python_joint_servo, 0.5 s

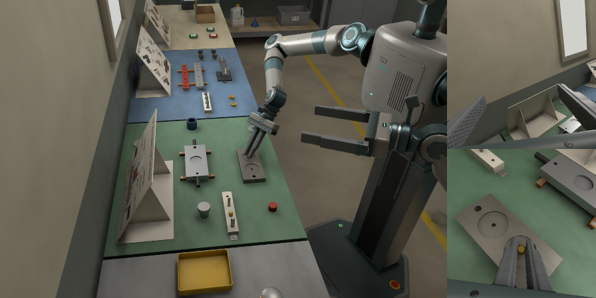R joints 30 69 -68 133 -159 54 56, 487 -294 892, 56 21 -80, 34 -94 0, 14. L joints 39 53 -11 134 -107 48 9, 585 185 1363, 66 -74 -7, -75 -66 -5, 128. Torso joints 824. Base. Camera 1071 744 1829, -33 -72 -61, -91 41 0
right.servo_j([0.531, 1.202, -1.190, 2.318, -2.771, 0.949, 0.984])
right.gripper.move(0.014)
left.servo_j([0.680, 0.917, -0.199, 2.336, -1.862, 0.846, 0.163])
left.gripper.move(0.128)
torso.move(0.824)
base.move(0.000, 0.000, 0.000)

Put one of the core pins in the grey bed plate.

right.servo_j([0.523, 1.200, -1.191, 2.310, -2.780, 0.942, 0.986])
right.gripper.move(0.000)
